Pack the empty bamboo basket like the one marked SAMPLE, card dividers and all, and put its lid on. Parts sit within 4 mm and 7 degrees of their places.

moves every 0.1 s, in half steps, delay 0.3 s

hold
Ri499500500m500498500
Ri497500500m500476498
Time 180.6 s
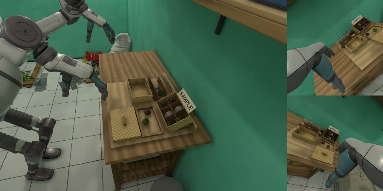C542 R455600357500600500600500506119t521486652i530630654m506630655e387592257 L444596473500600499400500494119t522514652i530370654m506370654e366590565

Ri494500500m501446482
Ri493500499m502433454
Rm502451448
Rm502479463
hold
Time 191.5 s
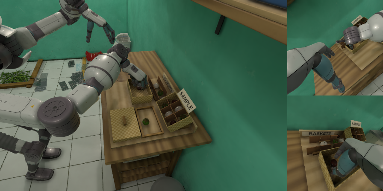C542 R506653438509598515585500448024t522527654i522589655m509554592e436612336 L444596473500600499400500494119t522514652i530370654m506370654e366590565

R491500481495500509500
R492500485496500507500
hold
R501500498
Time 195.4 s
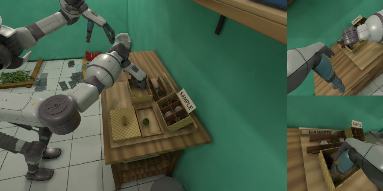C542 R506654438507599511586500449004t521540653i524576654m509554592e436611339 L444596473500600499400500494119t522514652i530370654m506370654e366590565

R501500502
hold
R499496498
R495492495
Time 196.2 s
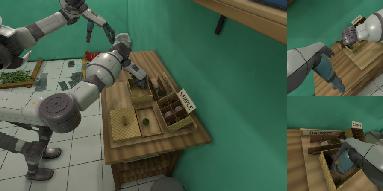C542 R506652439507599511586500449004t521540653i524576654m509554593e436610339 L444596473500600499400500494119t522514652i530370654m506370654e366590565

R488466482
R492478485
R496490493
hold
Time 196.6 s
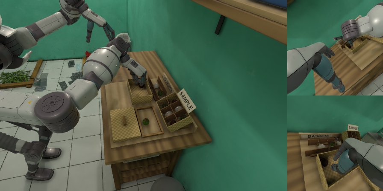C542 R504643436507599511586500449004t521540653i524576654m509554593e436605336 L444596473500600499400500494119t522514652i530370654m506370654e366590565

R500500500
hold
hold
hold
hold
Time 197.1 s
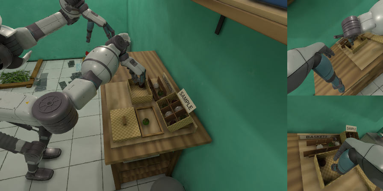C542 R503642434507599511586500449004t521540653i524576654m509554593e436605335 L444596473500600499400500494119t522514652i530370654m506370654e366590565

Lm500501500
Li498500500m500518500
Li495500500m500549485
Li493500499m502567457
Li494500499m503553443
Lm503525456
Lm501507479
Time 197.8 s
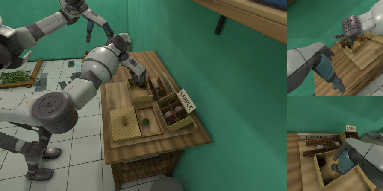C542 R503642435507599511586500449004t521540653i524576654m509554593e436605335 L444596473500600499400500494098t521514652i525371653m506420638e366590565

Lm500502493
hold
Lt500499500i500507502m500500499
R499492496 L504504493500502500500t500496501i500512502
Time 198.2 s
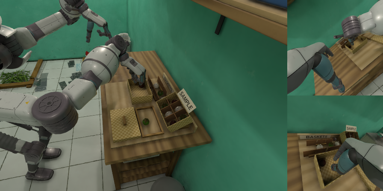C542 R503642435507599511586500449004t521540653i524576654m509554593e436605335 L444596473500600499400500494085t522514652i522371653m508446594e366590565

R499480487 L511508482500504500500t500493501i500514501
R497462472 L524514465502510501500t500491501i500512500
R495444459 L535520448504514501500t500489501i500510500
R494426446498498501500 L546528432504518499500t499489500i499510500
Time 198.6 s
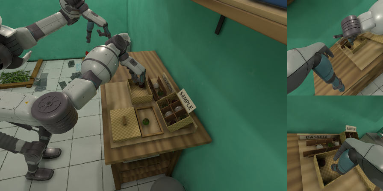C542 R503640434507599511586500449004t521540653i524576654m509554593e436604334 L445597472500600499400500496075t522510653i522383655m508446593e367590564

R494416440e482432451 L553532421502522499500t500489500i500511500e561502459
R493414436e479428448 L554534417502524499500t500489500i500511500
R492416431e472424442 L554532419504522499500t500489500i500511500
R490434423499500502500e469436439 L556536418504522499500t500489500i500506500
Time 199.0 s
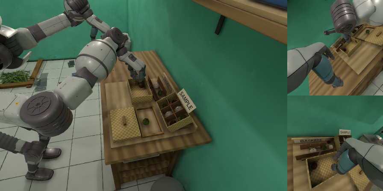C542 R502626423506599510586500449004t521540653i524576654m509554593e433594325 L454603458500600502400500509055t521496653i521396654m508446593e380591557

R491446414498498501500 L556536418503524497500t500490500i500505500
R489468404497498503500 L554536417503524497500t500490500i500504500
R489478397 L556534418503522497500t500501500i500501500
R488486393498498501500 L556534418502522499500t500498500i500505500m500500497e554512440
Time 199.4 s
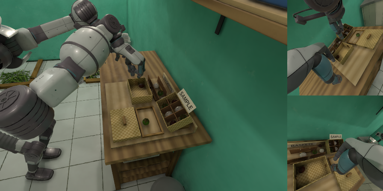C542 R500611406506599509586499450004t521540653i524576654m509554593e427582311 L466610441501600505403499526037t521483653i522406654m508446593e394592545

R487488390498498501500 L556534418503524497500i500502500m500499500e550510439
R487486390497498503500 L556534418501524496500t500495500m500500501
R488486393 L554536417501524496500t500499500
R488488393498498501500 L556534420503522497500t500496500i500504500m500500499
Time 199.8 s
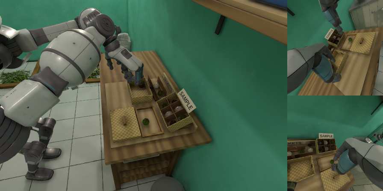C542 R498607383505600508587499451004t521540653i524576654m509554593e418582293 L478618423503600508409499542032t521480653i522410654m509446591e406595531

R488488393498498501500 L556534420503522497500t500498500i500499500m500500501e543516429
R486486392 L556534418501524496500t500496500i500502500m500500499e538512430
R486486392497500503500 L556534418501524496500t500499500i500498500m500500501
R486488392 L556534420502522494500
